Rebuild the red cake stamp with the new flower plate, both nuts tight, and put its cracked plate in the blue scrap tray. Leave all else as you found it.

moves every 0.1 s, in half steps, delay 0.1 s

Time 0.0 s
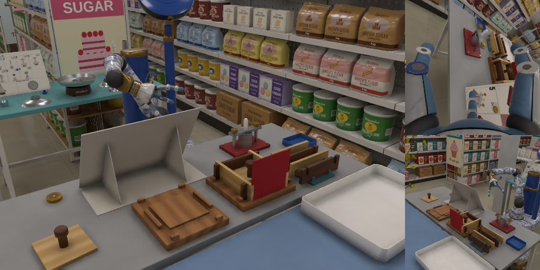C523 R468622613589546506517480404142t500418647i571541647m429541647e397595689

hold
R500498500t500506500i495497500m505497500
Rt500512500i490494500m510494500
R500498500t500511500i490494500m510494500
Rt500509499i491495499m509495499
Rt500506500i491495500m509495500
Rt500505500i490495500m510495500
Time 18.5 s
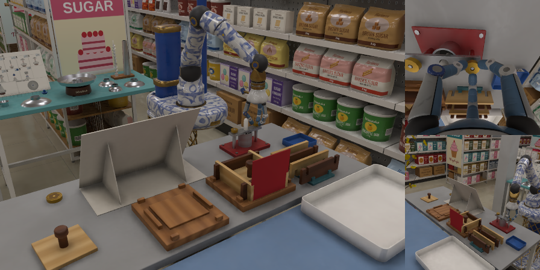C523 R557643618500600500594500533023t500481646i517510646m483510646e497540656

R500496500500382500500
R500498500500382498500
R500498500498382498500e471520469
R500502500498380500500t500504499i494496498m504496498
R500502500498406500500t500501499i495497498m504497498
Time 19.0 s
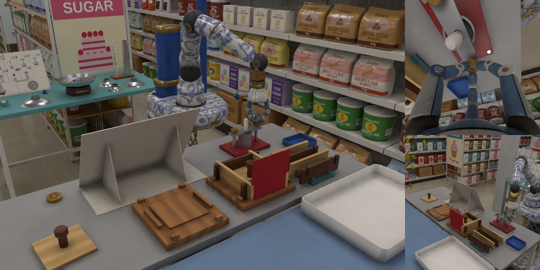C523 R557642618500600500511500599015t500485644i514509645m487508644e490545649

Rt500497501i500499500m499500500
R502500500502516500500t500492502i506502501m494503502
R504496502502572500500t500490502i508504502m492505502
R502496502502608500500t500490502i508505502
R500496502502618500500t500495501i504503501
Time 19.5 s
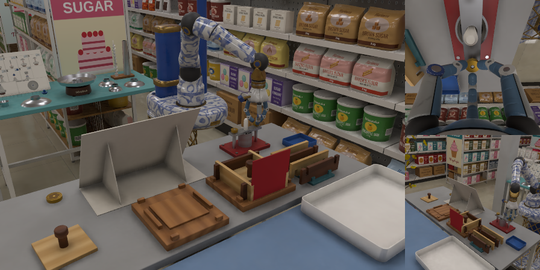C523 R557642618500600500527500596032t500475646i520512647m480512646e492543651

R500498500502620502500t500499500
R500498500502620502500
R500500500502618502500e519490521
R500500500502618502500
R500500498502618502500
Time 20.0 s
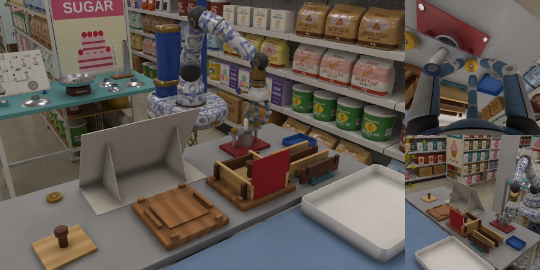C523 R557642618500600501596500528035t500474646i522513647m478513647e498540658

R500500500500618500500
R500500500500616500500
R500500502502618502500
R500500500502618502500
R500498500502620500500
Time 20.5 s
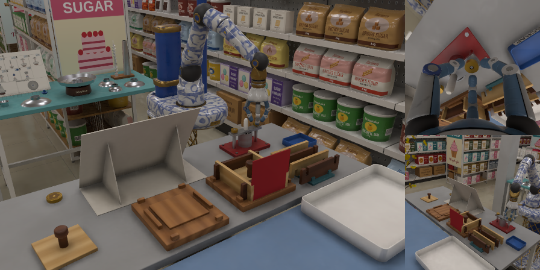C523 R557642618500600500558500419035t500474646i522513647m478513647e504537664

R500498500502618500500e512496512
R500500500502618502500
R500502500500620502500
R500500500500618500500
R498500500500616500500
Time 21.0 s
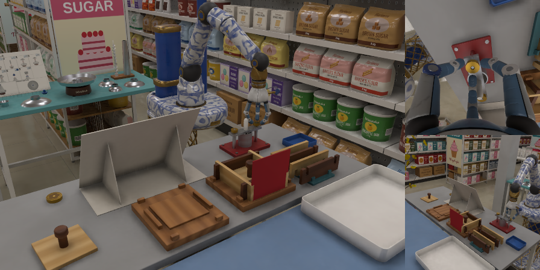C523 R558642618500600500462500408035t500474646i522513647m478513647e509537668

R498500500502618502500
R500500500502620502500
R500502500502620500500
R498506500500618500500t500505500i495497500m504497500
R498508500500618502500e514502508
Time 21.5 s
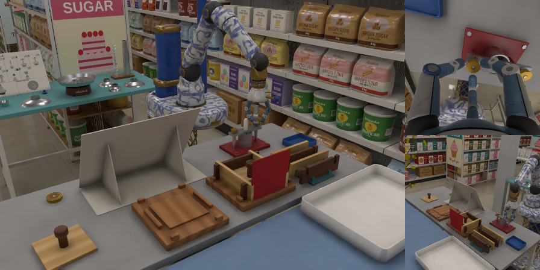C523 R557642618501600501400501494035t500475646i522513647m478513647e514536672

R498508498502596502500t500505500i495497500m504497500
R498504498500548500500t500505500i499499500m505497500
R500502500500512500500t500501499i498499499m501499499
Rt500505498i493496497m506496497
R500500500500500500500t500509496i487493494m510494494
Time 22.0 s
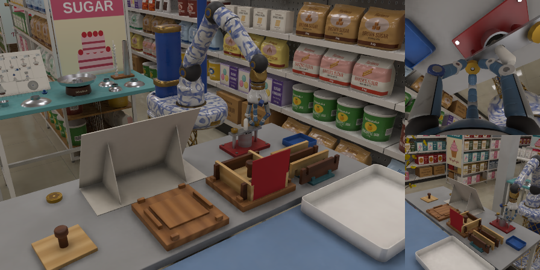C523 R557643618500600500412500547025t500479647i518510647m482510647e515537672

Rt500512495i485492492m514492493
Rt500511495
R500500500500498500500
R500498500500494500500
R498498500500470500500i486493493
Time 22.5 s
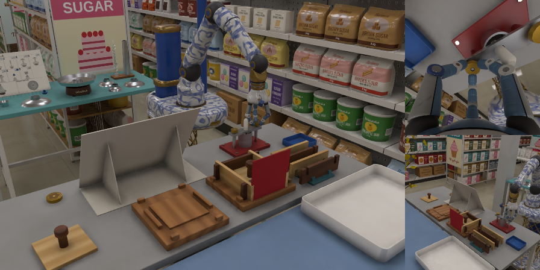C523 R557643618500600500411500546023t500480646i517509646m483510646e515537672

R498498500498426500500
R500498500498394500500
R500498500500382500500
R500498500500382498500
R498498500498380498500
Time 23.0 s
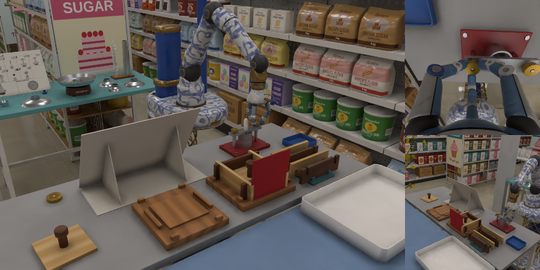C523 R557643618500600500406500467023t500480646i516511646m482509646e512537669

R498498500498380498500i488490493m514495493
R500498500498380498500
R500498500500382498500
R500496500498380500500
R500496500498382500500e476504481
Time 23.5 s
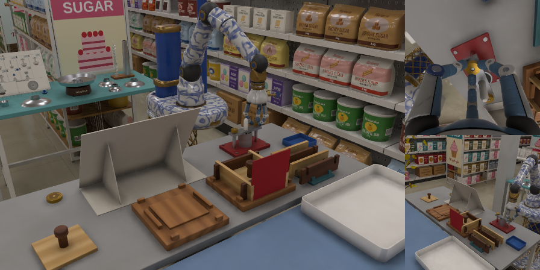C523 R557643618500600500489500401023t500480646i517510646m483509646e507537666

R500496500498380498500
R500496500500380498500
R500496500500382500500
R500496500498382500500
R500496500498380498500
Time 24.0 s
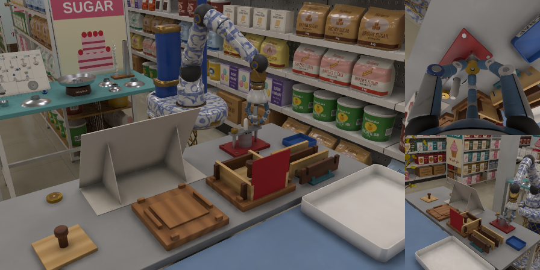C523 R557643618500600500585500447023t500480646i517510646m483509646e501539661

R500496500498382498500
R500496500498382498500
R500496502498380500500e473512473
R500496502500380500500
R500496502500382498500
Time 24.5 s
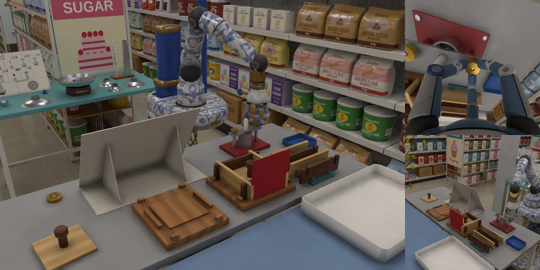C523 R557643618500600500584500554023t500480646i517510646m483509646e495542654

R500496502498382498500
R500494502498382498500
R500494502498382500500
R500494502498406500500t500506498i492495497m508497497
R500492502500456500500t500501500i499500500m501500500
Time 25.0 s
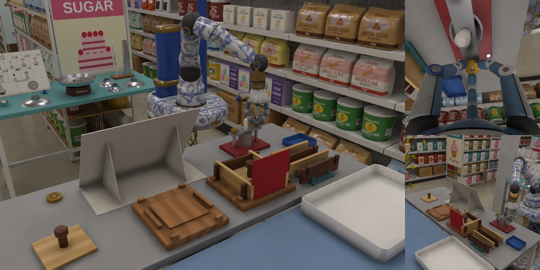C523 R557643618500600500485500599024t500479646i517510647m483509646e489546648

R500490502500516500500t500499500i501500500m499501500
R502490502502574500500t500499499i501501499m498501500
R502494502502606500500t500498499i502501499m497501500
R502496500502618500500t500497500i504503500m497502500e521480527
R500498502502618502500m497502500
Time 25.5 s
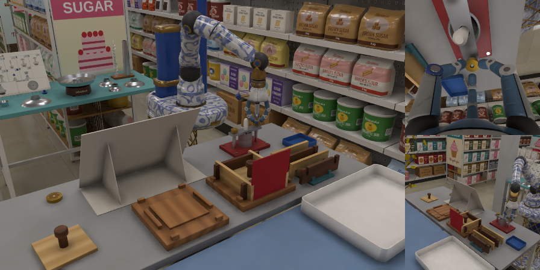C523 R557641618500600500537500593028t500478646i519511646m481510646e492542653

R500500500502620502500t500498500
R500500500502618502500t500498500
R500500500502620500500m499501501
R500500500502618500500
R500500500502618502500e518494518
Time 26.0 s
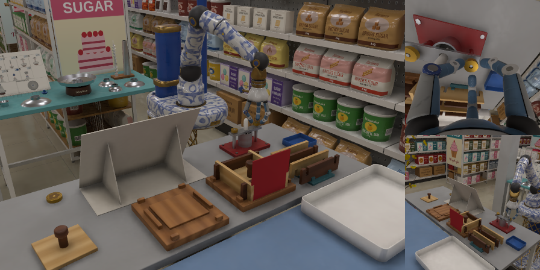C523 R557641618501600500600499506035t500474646i522513647m478512646e499539659

R500498500502618502500
R498500500502618502500
R498500500500620502500
R500500500500618502500
R500500500502618500500
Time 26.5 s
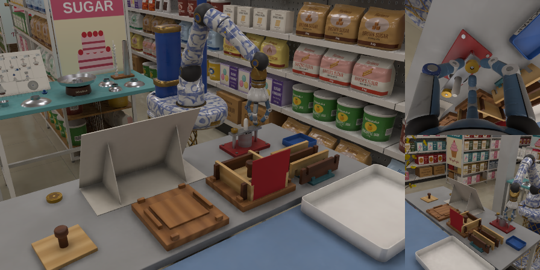C523 R557641618500600500549500413035t500474646i522513647m478513647e505537665

R500500498502618500500
R500500500500618500500
R500498500500618502500e512496512
R498498500502618502500
R498500500502618500500
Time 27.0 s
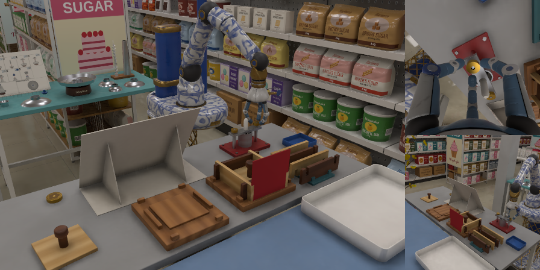C523 R557641618500600500443500418035t500474646i522513647m478513647e509536668

R500502500500620500500
R500504500500618502500
R500506500502620502500t500504501i495497500m505497500
R498508498502618500500
R498508498500598500500t500505500i495497500m505497500
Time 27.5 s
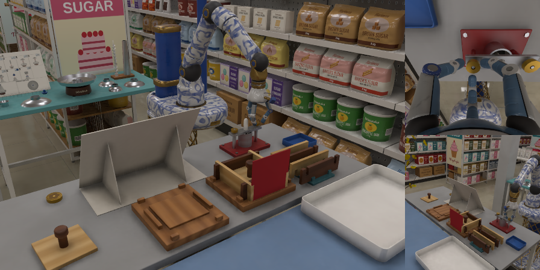C523 R557642618500600500401500517031t500476647i520512647m480511647e514537672

R500504500500548500500t500506500i500500499
R500500500t500504499m501499499
Rt500504498i493496497m507496497
Rt500507496i487493495m512493494
R498500500500498502500t500509496i486492494m514493493
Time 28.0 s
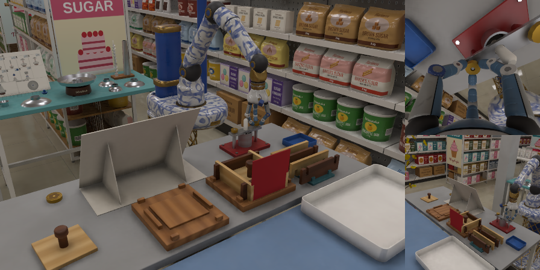C523 R557643618501600500412500547025t500480647i518510646m482510647e515537673

R500498500500494500500t500509496
R500498500500470500500
R500498500500426500500t500509496
R500498500498392500500i487493494
R498498500498384498500t500510495i486492493m515494493
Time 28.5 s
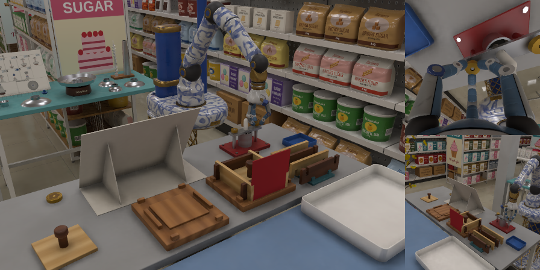C523 R557643618500600500400500499023t500480646i517510646m482509647e513537671

R500498500500384498500e476500481
R500498500500382498500
R500498500498380498500t500510496
R500498500498380498500
R500496500498380500500
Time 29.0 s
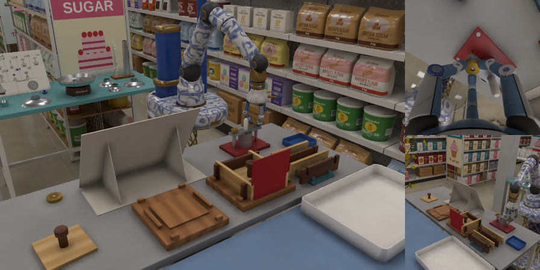C523 R557643618500600500456500410023t500481646i517510646m483509647e508537667

R500496500500380500500i486491493m516495493
R500498500500380498500
R500498500500380498500
R500496500498382498500e477506479
R500496500498380500500
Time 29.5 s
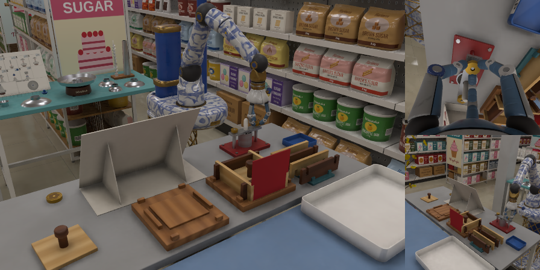C523 R557643618500600500553500415023t500481646i517510646m483510647e503538662

R500496502498380500500
R502496502500382498500
R500496502500382498500
R500496502498380500500
R500496502498382500500e475514473
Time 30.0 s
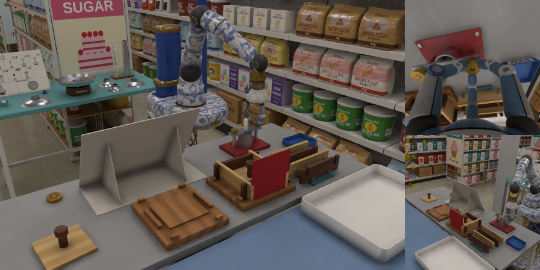C523 R557643618500600500599500511023t500481646i517510647m483510647e498540657

R500496502500380498500
R500496502500382498500
R500496502498380500500m517496492
R500496502498380498500
R498496502498380498500
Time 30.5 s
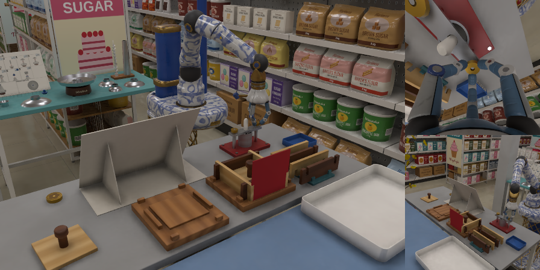C523 R557643618500600500533500594023t500480646i517510647m483510647e491545649

R498494502498406498500t500506497i492495496m509497496
R500492502500458500500t500501500i499500500m501499500
R500490502500516500500t500499500i500501500m499500500
R500488504500572502500t500499500i501501500m499501500
R502492504502608502500t500498500i501501500m498501500e521478527
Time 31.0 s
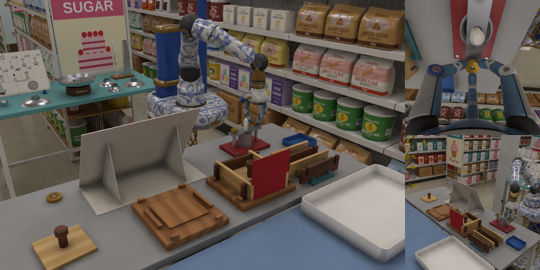C523 R557641618500600500505500600025t500479647i518510647m482510647e490545649

R502496500502620500500t500497500i503501500m497502500e521482525
R500498498502620500500t500496500i504502500m496502500
R500500500502618500500
R500500500502618502500
R500500500502616502500
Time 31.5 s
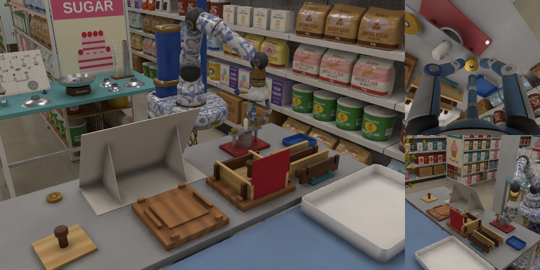C523 R557641618500600500588500548034t500475647i522512647m478512647e496540657

R500500500502616500500
R500500500502618500500
R500500500502618502500
R500500500502620502500e516494516
R498500500502618500500
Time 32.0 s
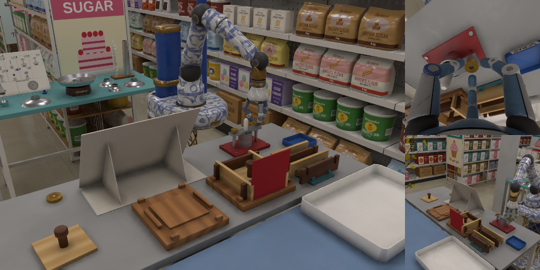C523 R558641618500600500582500442035t500475647i522513647m478512647e502538662

R498500500502618500500
R500498500502618502500
R500500500500618502500
R500500500500618502500
R500500500502618500500
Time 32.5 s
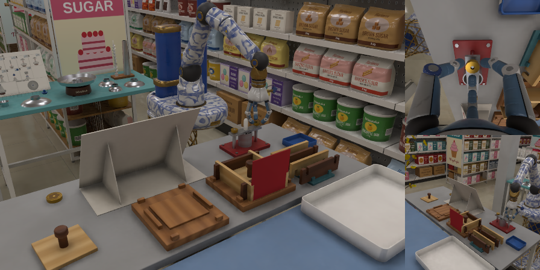C523 R557641618500600500483500401035t500475647i522513647m478512647e507537667

R500500500502618500500
R500500500502618502500e512498510
R500500500500620502500
R498504500500618502500
R498506500502618500500t500505500i495497500m506497500
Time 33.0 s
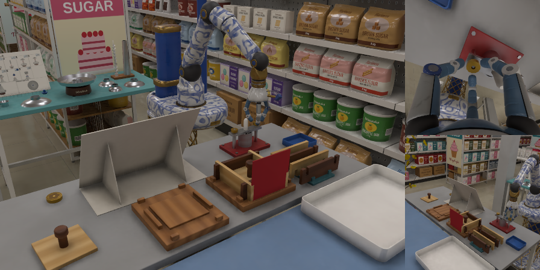C523 R557641618500600500404500472035t500475647i522513647m478512647e511536671

R498508498502616500500
R498506498500596502500t500505500i494497500m506497500
R498502500500548502500t500505500i498499499m503498499
R500500500500514500500t500503499i496498498m505496498
Rt500507497i491495496m509492495
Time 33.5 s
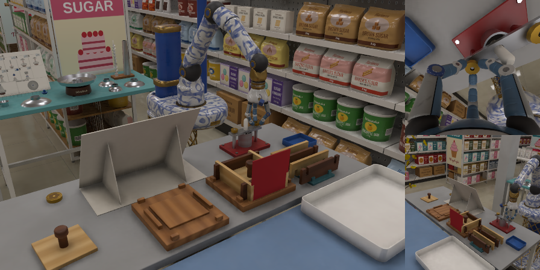C523 R557642618500600500412500547026t500479647i518510647m483511648e515537673

Rt500511495i486492493m514489492
R500500500500496500500t500511495i486492493m514489492
R500500500500492500500t500508496i491495495m509492494
R500500500500470500500i491495496m509492495
R500500500498428500500
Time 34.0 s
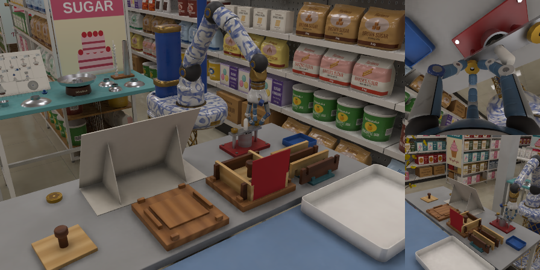C523 R557643618500600500409500542023t500480647i516510646m483510647e514537672

R500498500498394500500i492494496
R500498500498382498500t500509496i491493495m512492494
R500498500500380498500t500510495i490492494m513492493e476500481
R500498500500382500500t500511495i489491493m514491492
R500498502498382500500
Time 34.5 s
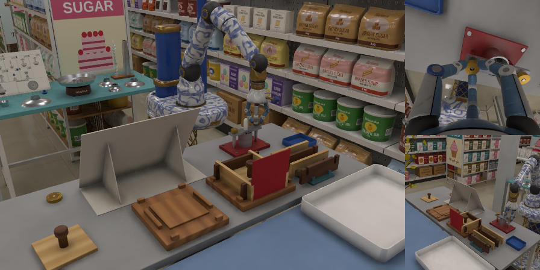C523 R557643618500600500416500446023t500480646i516510646m483510647e510537668

R500498502498382498500i489491494m514491493
R500498502500380498500
R500498502500380498500
R500498502500382498500
R500498502498382500500e477506479
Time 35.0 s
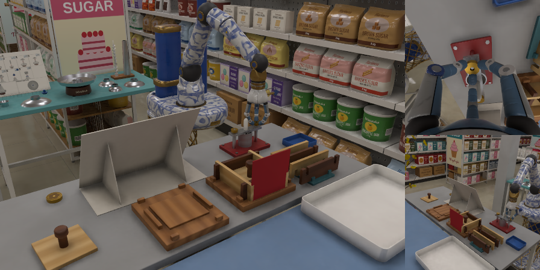C523 R557643618500600500512500401023t500480646i517510646m484510647e505537664

R500498502498382500500
R498496502500382498500
R498496502500380498500
R498498502498380500500
R498496502498380500500
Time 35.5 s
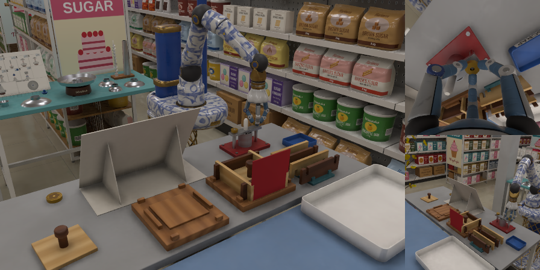C523 R557643618500600500598500479023t500480646i516510646m483510647e499539659

R498496502500384500500i489490493m514489492
R498496500500382500500
R498496500498380498500e471516473
R498496500498382498500i490489494m514490492
R498496500498382500500
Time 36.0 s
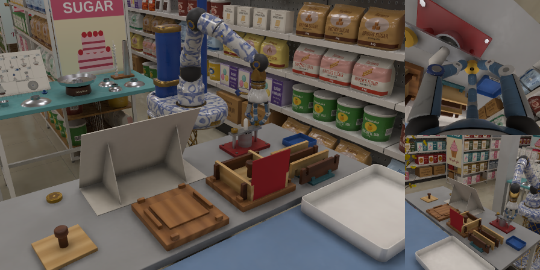C523 R557643618500600500570500571023t500480646i516510646m483509647e492543652

R498496500498382500500
R498498500500380498500
R500500500500404500500
R500498500498450500500
hold
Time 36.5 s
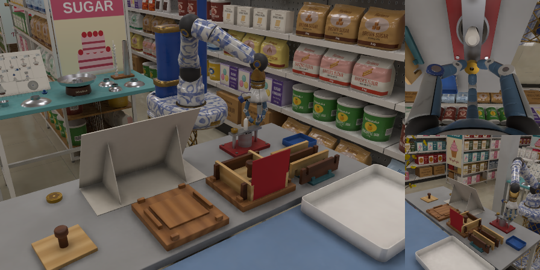C523 R557642618500600500478500598023t500479646i517509646m484509646e487547647

Rt500510496i491493495m510491494
Rt500509497i494494497m508493496
hold
R500494500t500510496
R500490500
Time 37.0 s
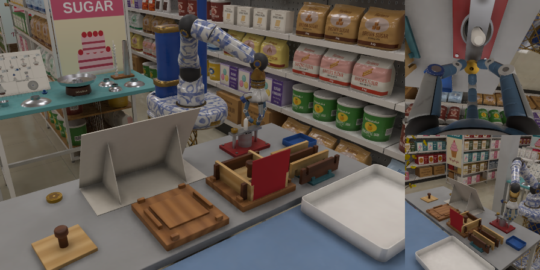C523 R557642618500600500478500598024t500479647i517509646m483509647e487547647

R500488500
R500488500
R500490500
R500492500
hold
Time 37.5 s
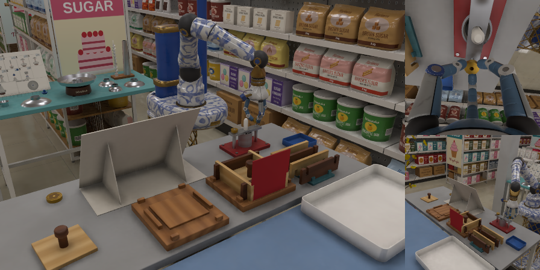C523 R557639618500600500478500598024t500479647i517509647m483509647e487546648

hold
hold
R500486502500502500500
R500474506500510498500i494495497m507492496
R501478522496540494500
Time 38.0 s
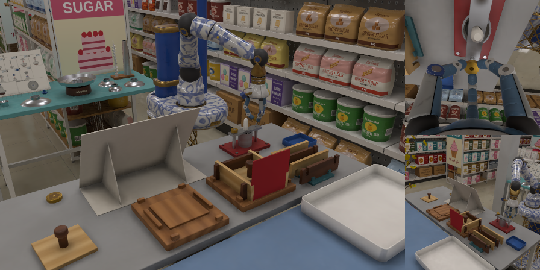C523 R557636619501600500481500598024t500479647i517509647m483509647e486545649

R505492538492574488500e499456556
R507508548494592484500t500511495i493494496m508492495
R505520552498598482500t500512495i492493496m510491495
R507530552502602484500t500513494i491492495m511490494
R509538552508604488500i490491494m512490493
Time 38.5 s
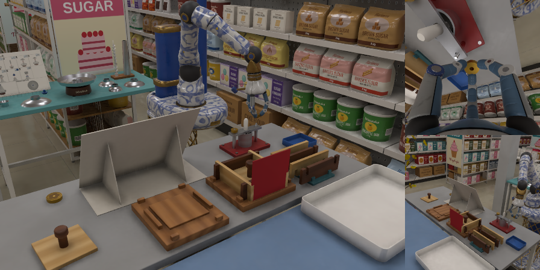C523 R559639631511599490560502580023t500479647i517509646m483509647e490534666

R509548552514604494500
R509554550518600500500
R509558548520598507500
R509560544520592509500
R505560534514568508500
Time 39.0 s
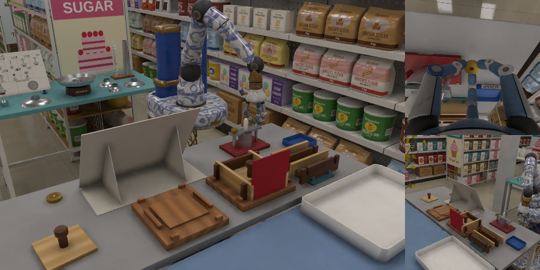C523 R561655644503600498600497499023t500479646i517509646m483509647e504536666

R501556520508540506500
R502544510504518502500
R502534504500506500500t500510496i493494496m508492495e515518480
Rt500503499i498498499m503497499e506510488
R500502500500500500500t500499500i501500500m499500500
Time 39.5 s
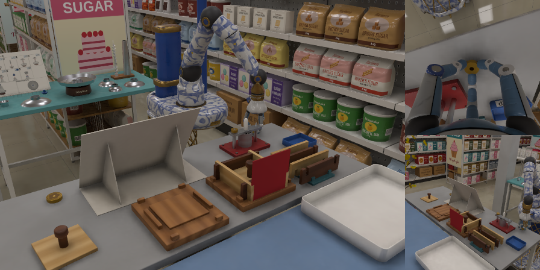C523 R562666647500600500598500480024t500479647i517509646m483509647e510541661

Rt500499500i501501500m499501500
Rt500499500i502501500m499501500
Rt500498500i502501500m498501500
Rt500495500i505503500m495503500
hold
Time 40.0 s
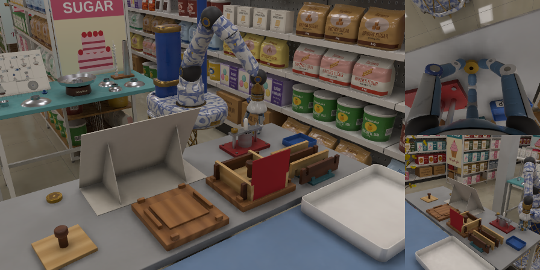C523 R562665647500600501598500480031t500475647i520511647m480511647e510541661

R498492500t500498500
R498478500
R496456494498512498500i501502500m499501499
R490432484496534496500
R483426474494560494500t500499500i501501500m499501500
